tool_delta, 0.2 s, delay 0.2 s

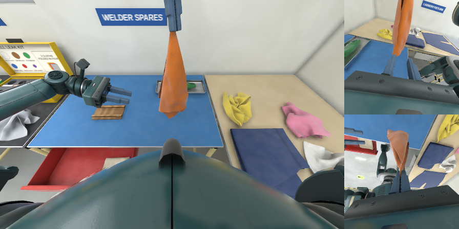R 6 78 326, 13 94 -30, 91 1 42, 2. L -168 295 317, 95 31 0, 0 1 -100, 30. Base. Head 0 52. Camera 1336, 0 78 62, 100 0 0

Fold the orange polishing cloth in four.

R500500500500500500498 B500500500
